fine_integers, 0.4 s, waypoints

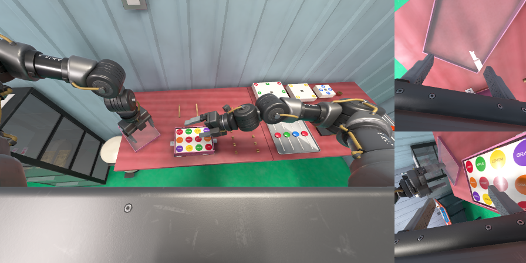R 407 8 122, 9 85 -52, -3 -52 -85, 100. L 424 247 68, 0 0 -100, 79 -61 0, 95. Base. Head 0 60. Camera 118 -1 599, 50 0 -86, 0 -100 0
40678,754,12186,-21180,857,-799,9950,42376,24715,6768,-28201,-13819,-48,9477,0,0,0,-9,10414

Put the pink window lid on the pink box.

39879,16867,12760,-18506,5234,-4253,9950,50192,34227,7702,-28339,-13151,-510,4693,1,0,4,-11,10412
